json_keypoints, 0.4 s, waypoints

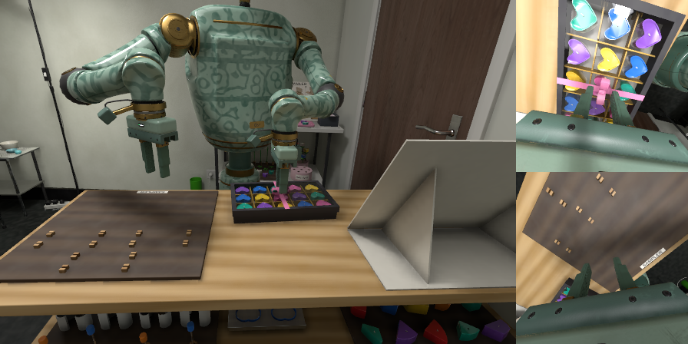R 373 -380 140, 0 1 -100, -88 -48 0, 41. L 431 -73 63, 0 0 -100, -93 36 0, 32. Base. Camera 985 -451 366, -82 45 -37, 47 88 2
{"right": {"points": [373.1, -380.6, 260.2, 399.7, -365.1, 140.3, 346.4, -394.5, 140.1]}, "left": {"points": [430.7, -73.2, 182.8, 406.7, -63.8, 62.8, 454.9, -82.4, 62.9]}, "base": [0.0, 0.0, 0.000]}

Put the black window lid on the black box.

{"right": {"points": [372.6, -380.4, 260.4, 399.5, -364.9, 140.6, 346.2, -394.2, 140.2]}, "left": {"points": [429.4, -72.9, 262.0, 387.4, -56.5, 142.1, 471.3, -89.0, 142.0]}, "base": [-0.1, 0.0, 0.000]}
